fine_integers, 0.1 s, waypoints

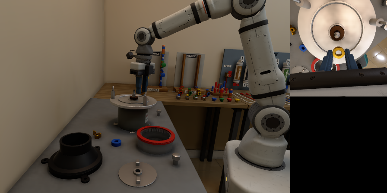R 548 -1 995, 0 0 -100, -32 -95 0, 29. Camera 268 748 1175, 32 -91 -25, -94 -34 6
54761,-91,99547,-30977,5107,-33,2857

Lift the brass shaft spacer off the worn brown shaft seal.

54724,-65,96411,-30963,5070,-24,0
